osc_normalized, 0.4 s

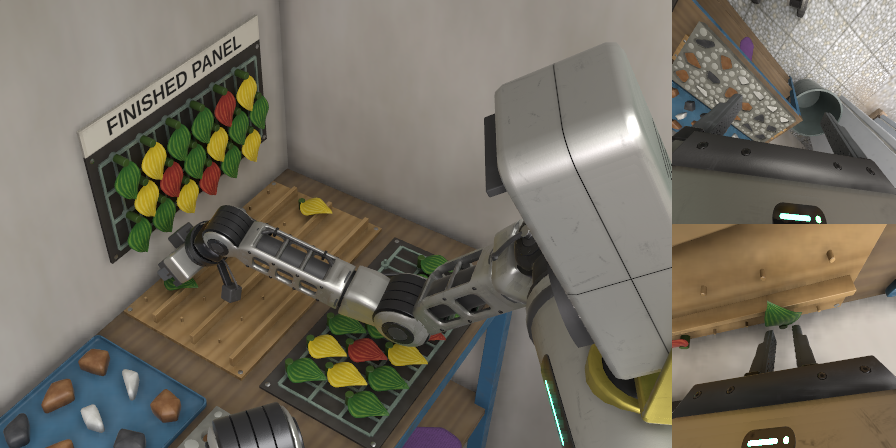R 576 -541 44, 54 -40 -74, 60 80 0, 24. L 385 123 299, 0 0 -100, 0 100 0, 110. Base. Camera 337 470 1042, -3 -74 -67, -100 4 -1

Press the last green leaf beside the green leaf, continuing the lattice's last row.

[0.065, -0.052, -0.086, 0.000, 0.000, 0.000, 0.71, 0.000, 0.000, 0.000, 0.000, 0.000, 0.000, -1.00, 0.000, 0.000, 0.000]
